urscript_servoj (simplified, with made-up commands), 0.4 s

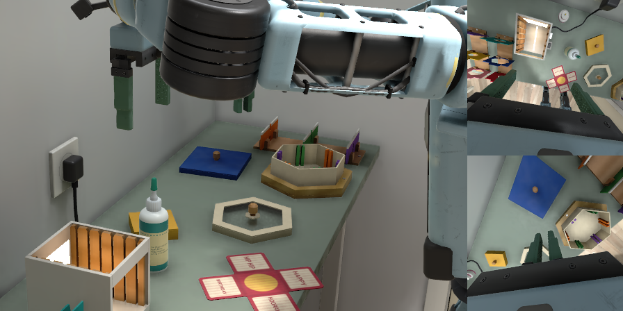R joints 57 41 -42 89 59 -106 72, 487 -322 165, -1 0 -100, -65 -76 0, 13. L joints 103 42 -86 99 96 -97 58, 455 213 323, 0 0 -100, 0 -100 0, 110. Torso joints 519. Base. Camera 12 1142 661, 30 -88 -37, -94 -33 4
right: servoj([0.9877, 0.7154, -0.7412, 1.5535, 1.0367, -1.8470, 1.2562])
right: rq_move(225)
left: servoj([1.7960, 0.7394, -1.5010, 1.7341, 1.6722, -1.6967, 1.0050])
left: rq_move(0)
set_torso([0.519])
set_base([0.000, 0.000, 0.0000])

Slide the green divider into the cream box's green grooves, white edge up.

right: servoj([0.8429, 0.9237, -0.6569, 1.5919, 1.1010, -1.7440, 1.4169])
